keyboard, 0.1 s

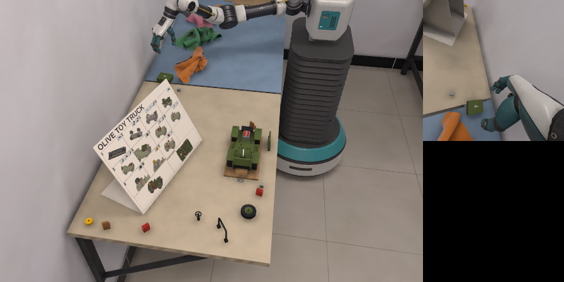R -219 901 1550, 6 99 8, -78 10 -62, 69, tips 15 5 124, 24 89 125, 6 89 125, -10 40 66, -21 39 60. Base. Camera 1877, -1 70 72, 100 1 0

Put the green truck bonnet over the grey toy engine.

> a3 f13 q4 x1
